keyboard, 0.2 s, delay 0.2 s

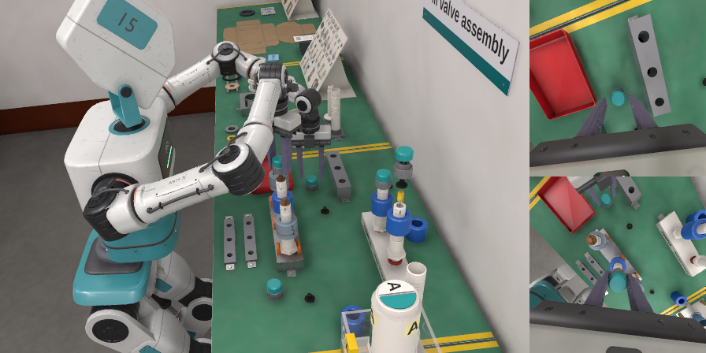R -23 746 1109, 0 100 0, 74 0 -67, 39. L 72 933 1336, 0 100 0, 99 0 -11, 52. Base. Camera 994, -5 57 82, 100 8 0

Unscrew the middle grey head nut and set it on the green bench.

R> d11 r12 s17 e1 x8
